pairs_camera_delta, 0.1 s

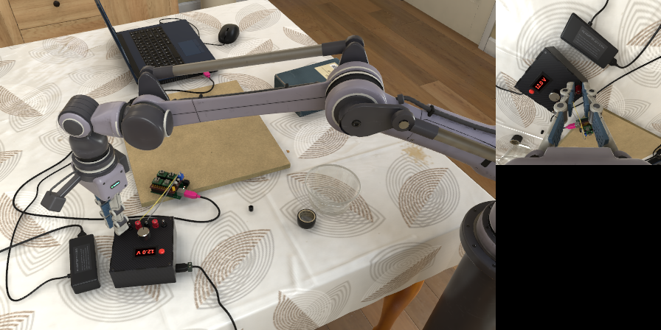R -240 102 813, 1 73 69, -78 -43 46, 14. Camera 715, -1 -72 -69

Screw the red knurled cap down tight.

position x=-1 y=-1 z=+1 rotation rx=+0.1 ry=+12.3 rz=+11.7 grip=-5
